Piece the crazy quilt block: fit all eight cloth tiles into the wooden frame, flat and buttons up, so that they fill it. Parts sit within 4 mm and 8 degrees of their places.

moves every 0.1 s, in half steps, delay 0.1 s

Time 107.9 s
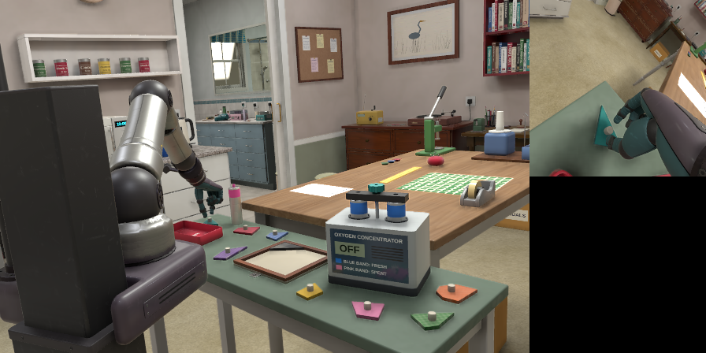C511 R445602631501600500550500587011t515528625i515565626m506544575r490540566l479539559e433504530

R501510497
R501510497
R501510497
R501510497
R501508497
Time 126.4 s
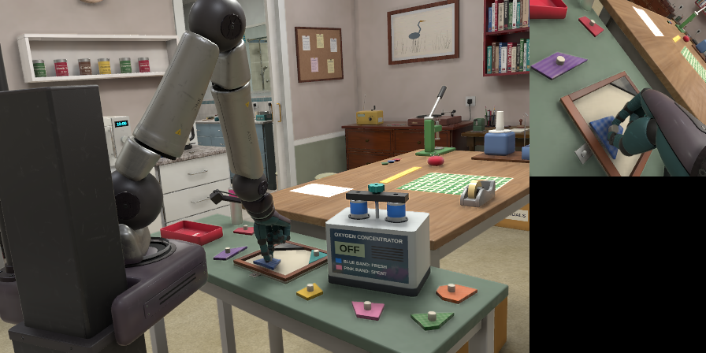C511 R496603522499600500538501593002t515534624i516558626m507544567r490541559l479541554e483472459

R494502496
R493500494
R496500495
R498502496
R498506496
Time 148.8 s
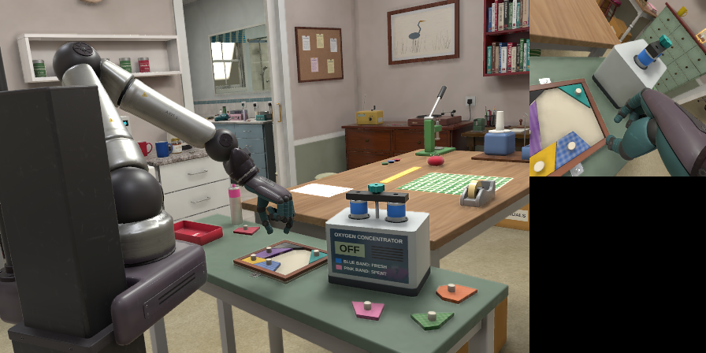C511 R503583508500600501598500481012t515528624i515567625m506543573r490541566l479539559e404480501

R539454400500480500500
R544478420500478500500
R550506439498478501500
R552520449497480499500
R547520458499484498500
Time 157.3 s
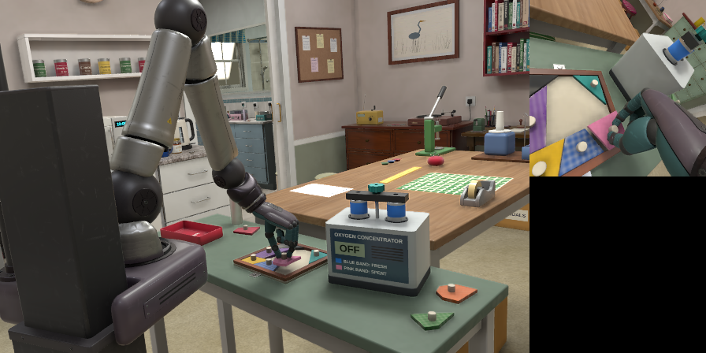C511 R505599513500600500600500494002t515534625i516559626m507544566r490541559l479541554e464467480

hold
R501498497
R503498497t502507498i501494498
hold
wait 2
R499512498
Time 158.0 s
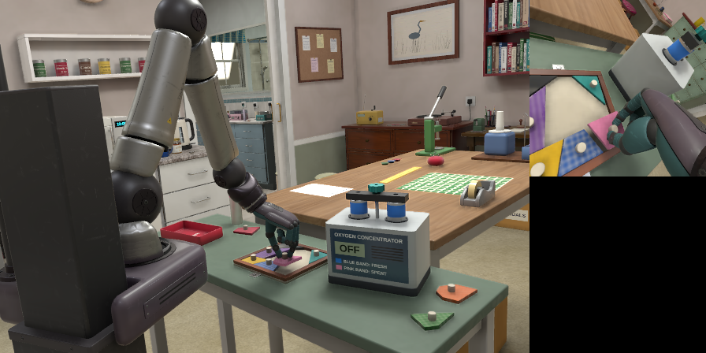C511 R505599513500600500600500494002t516535624i516559625m507544566r490541559l479541554e464467480

R499522498
R499526498
R502520499
R499514498
R499512498
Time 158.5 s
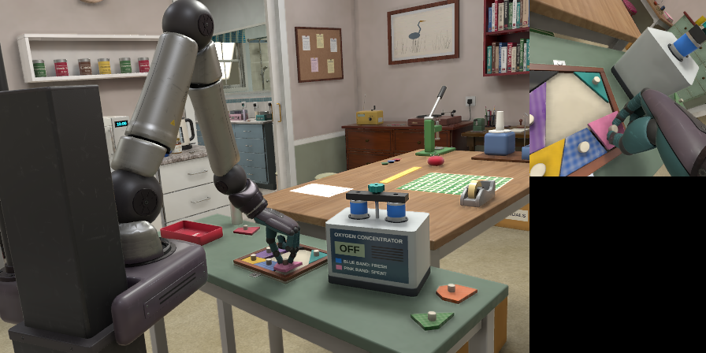C511 R506603513500600500600500494002t516535624i516559625m507544566r490541559l479541554e466469483

R498508495
R497504493
R494500492
hold
R498502495
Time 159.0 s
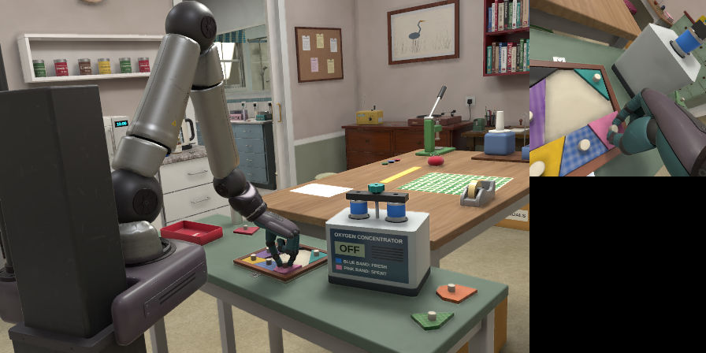C511 R505605512500600500600500494002t516535624i516559625m507544566r490541559l479541554e468470484

R498506496
hold
hold
hold
hold
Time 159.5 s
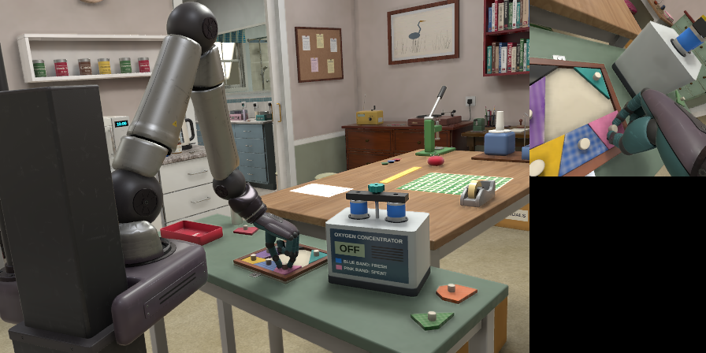C511 R505605512500600500600500494002t516535624i516559626m507544566r490541559l479541554e468470484

hold
R499498498t500505499i501495499
Rt500502500i500498500
R499496498t500499500i500501500
Rt500497500i499503500
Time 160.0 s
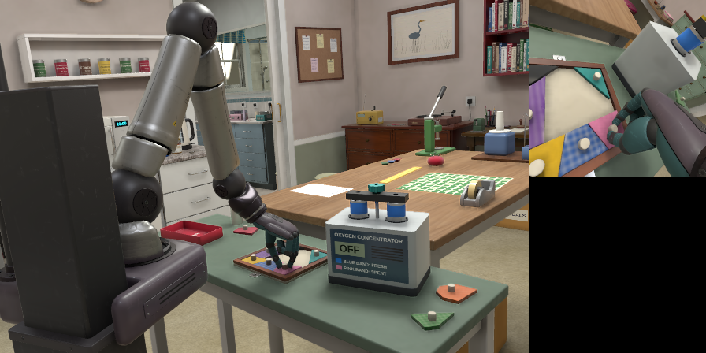C511 R505605512500600500600500494002t516534625i516560626m507544566r490541559l479541554e468470484

R499494498t500495499i499505499
R499488498t500494499i500506499m500499503r500500502l500499502
R498470496i500504500m500500505r500499505l500499504
R499448492500502500500t499498500m500500505l500499504
R500422476500506500500m500500504r500499504l501499503
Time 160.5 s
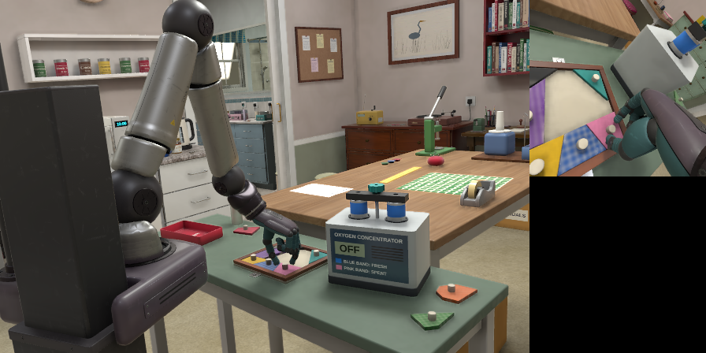C511 R505603512500600500600500494011t516528624i516566625m507543569r490541561l478540556e466469483

R502406455500512500500r500500502l500500502
R506412423500520500500m500500502r500500502l500500501
R510428398500524500500l500500501
R525454382501522502500
R546470380501516502500
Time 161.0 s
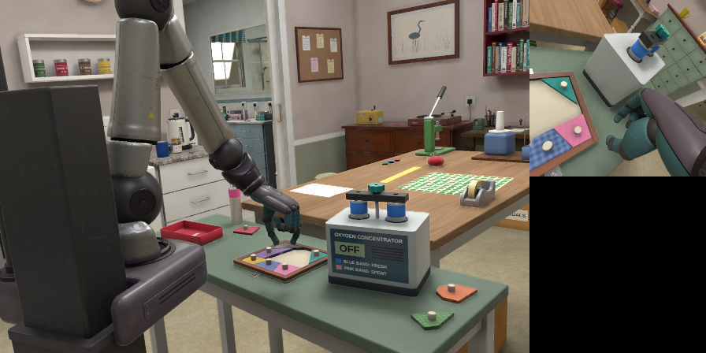C511 R506586499500600500598500482012t515528624i515567626m507543574r490540566l478539559e450460465

R575488393500502500500
R598500409500490500500
R614510426499480498500
R622516434499476498500e580514509
R621520432499478498500
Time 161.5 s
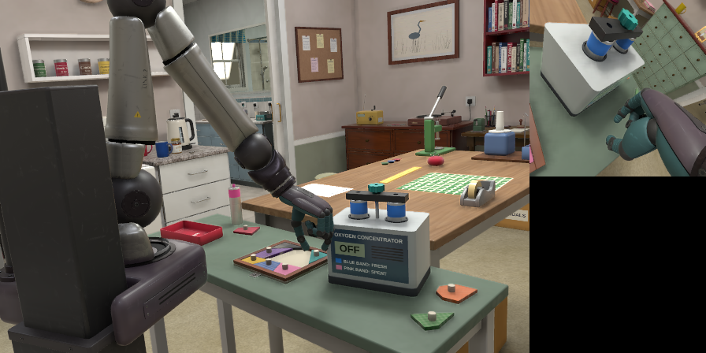C511 R521584480500600501599501483012t515528624i515567626m507543574r490540566l478539560e449459460

R618524426500484500500
R611526419
R607528416
R603528411500502500500
R600528410499504498500
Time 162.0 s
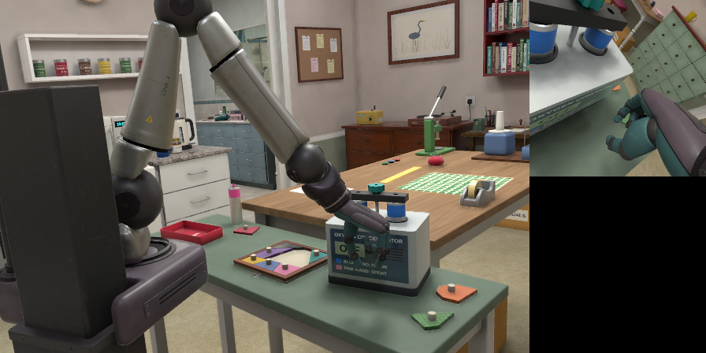C511 R545589465499600501600501494012t515528624i515567626m507543574r490540566l478539560e469465458

R594530411499506498500
R586532417499508498500
R572532429
R554530448
R530520469
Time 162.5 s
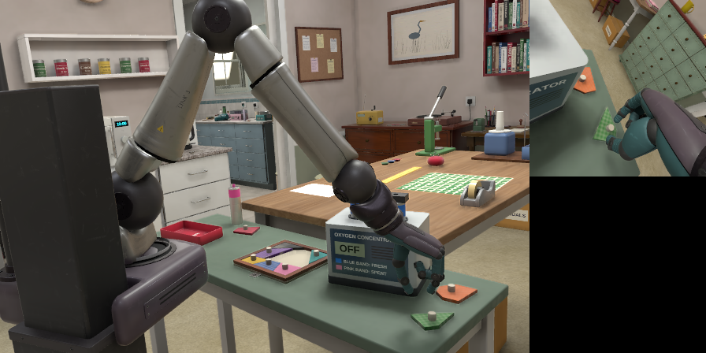C511 R566597446499600500599501490012t515528624i515567626m507543574r490540566l478539560e485473449

R513508485500502500500
hold
hold
hold
hold
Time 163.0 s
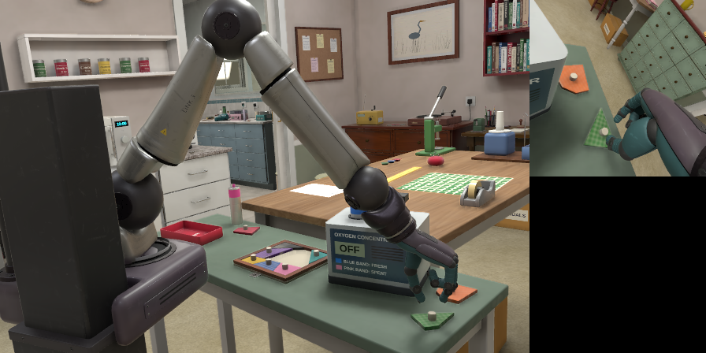C511 R569599443499600500599501489012t515528624i515567626m507543574r490540566l478539560e489476447

R499516503
R499532503
R498540501e521526443
R498536501e519526448
R498526501501500497500e514520461
R498518501e509514476
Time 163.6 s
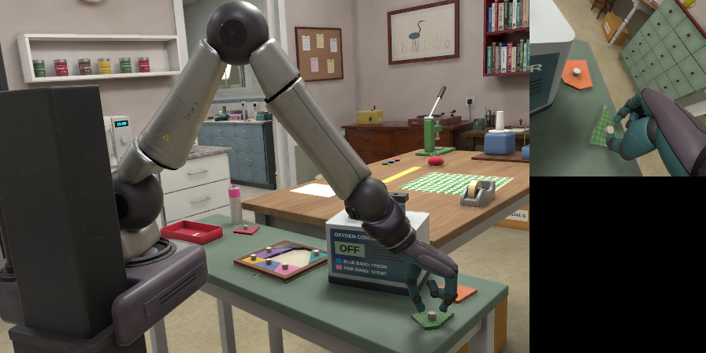C511 R569604443499600500599501489012t515528624i515567626m507543574r490540566l478539560e492480440

Re505508487
hold
hold
hold
hold
hold
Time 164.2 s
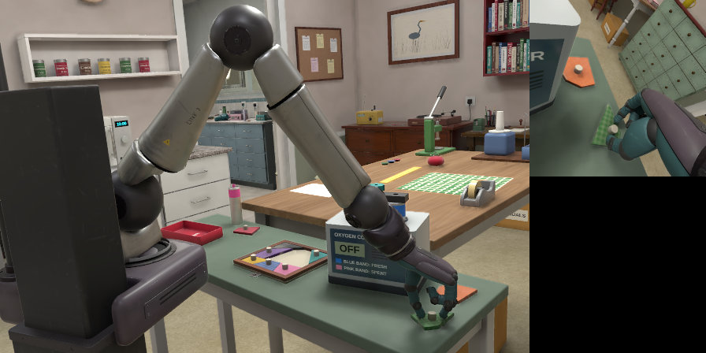C511 R569607444500600501599500489012t515528624i515567626m507543574r490540566l478539560e493481437

R496498502
hold
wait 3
Re499502487
Re497506473
Re495508459
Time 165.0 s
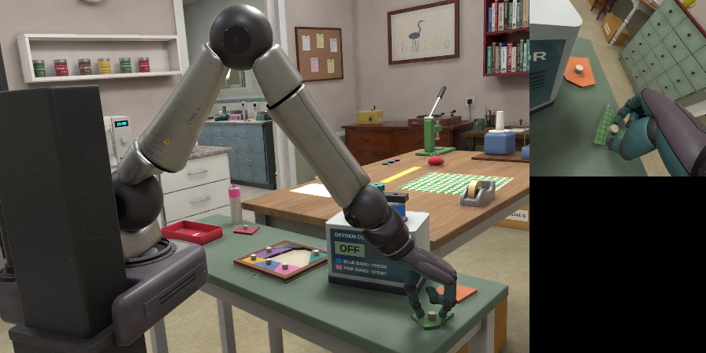C511 R569607444500600501599500489012t515528624i515567626m507543574r490540566l478539560e493481437

Re494512450
Ri500498500e492516442
R498500501t500504501i500494500e494516450
Re498512466
R497500499t500504500i500494500
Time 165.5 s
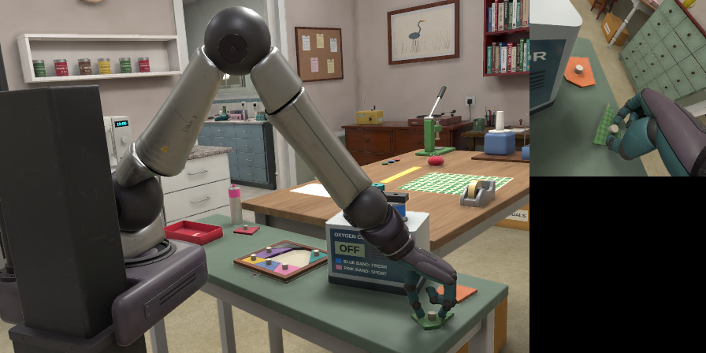C511 R569607444500600500599500489010t515528624i515564626m507543574r490540566l478539560e492484427

R498500501t500506500i501494500
Rt500506500i501494500
Rt500501500i501495500
Rt500505498i501494498r500500499l500500499
Rt500506497i501493497m500500497r500500497l501500497
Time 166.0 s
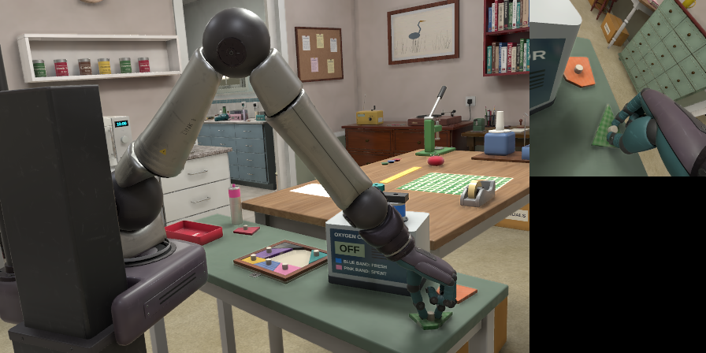C511 R569607444500600501599500489002t515533625i516558627m507543574r490540566l478539560e492484425

R498498501t501509497i501493497
R498494501t500508498i501493498m500500497r500500497l501500497
R498478501m500500497r500500497
R496456500
R484428507500498500500t501506499m500500497r500501498l500501498
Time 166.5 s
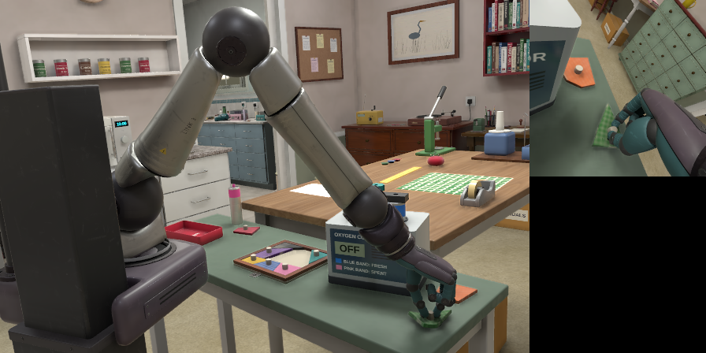C511 R569606444500600501599500489000t515535624i516556626m507543570r490540562l479539556e491484426

R467406519500496500500t501505499i501494498l500501499e429430562
R444398531500494500500m500500499e408426549
R418404542500490500500e392430532
R399420553500488500500m500500501e387438526
R388434562500484500500e382446525
